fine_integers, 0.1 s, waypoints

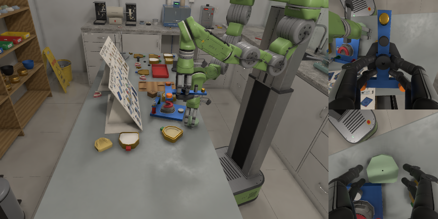R 483 83 37, 0 0 -100, 57 82 0, 91, tips 19 -54 147, 18 53 147, -18 53 147, -18 -53 147. L 610 185 282, 0 0 -100, 35 94 0, 25, tips 18 20 145, 18 -21 145, -18 -21 145, -18 20 145. Base. Camera 1002 921 710, -33 -77 -54, -93 36 5
48273,8318,3703,9286,29970,16,9072,1870,-5381,14674,1842,5291,14675,-1842,5296,14667,-1842,-5292,14676,60956,18458,28177,5506,30909,-1,2534,1848,2030,14531,1842,-2104,14529,-1842,-2101,14545,-1842,2040,14523,0,0,0

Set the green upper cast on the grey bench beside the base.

48341,8325,7722,9135,30008,-91,9139,1868,-5432,14670,1842,5354,14668,-1842,5363,14660,-1842,-5351,14670,60977,18404,28362,5507,30911,-3,1080,1846,-371,13427,1842,1397,12726,-1842,1496,12644,-1842,-1413,12641,-31,23,1
